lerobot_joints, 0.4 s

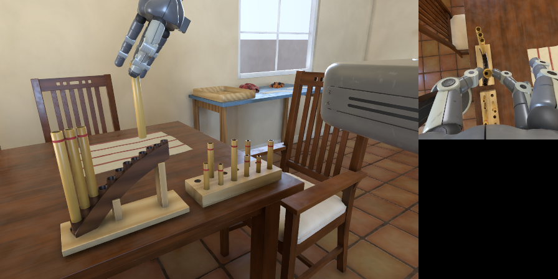R joints 17 33 61 111 -15 39 25, 473 400 380, -3 52 -86, 100 6 0, 13, tips 0 -21 175, 30 95 176, 0 16 178, -30 95 176. Torso joints 866. Camera -145 426 402, 90 -28 -32, -31 -95 -3
{"j1.pos": 17.1, "j2.pos": 33.5, "j3.pos": 61.0, "j4.pos": 110.8, "j5.pos": -14.7, "j6.pos": 39.1, "j7.pos": 24.5, "grip.pos": 9, "thumb_x.pos": 0.0, "thumb_y.pos": -20.6, "thumb_z.pos": 175.5, "index_x.pos": 30.3, "index_y.pos": 94.7, "index_z.pos": 176.4, "middle_x.pos": 0.0, "middle_y.pos": 15.7, "middle_z.pos": 177.8, "ring_x.pos": -30.3, "ring_y.pos": 94.9, "ring_z.pos": 176.1, "t1.pos": 866.0}

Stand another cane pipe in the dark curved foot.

{"j1.pos": 2.5, "j2.pos": 41.9, "j3.pos": 55.1, "j4.pos": 103.9, "j5.pos": -21.1, "j6.pos": 37.2, "j7.pos": 28.1, "grip.pos": 0, "thumb_x.pos": 0.0, "thumb_y.pos": -6.8, "thumb_z.pos": 170.5, "index_x.pos": 30.3, "index_y.pos": 94.5, "index_z.pos": 176.5, "middle_x.pos": 0.0, "middle_y.pos": -6.2, "middle_z.pos": 167.9, "ring_x.pos": -30.3, "ring_y.pos": 94.5, "ring_z.pos": 176.3, "t1.pos": 864.7}
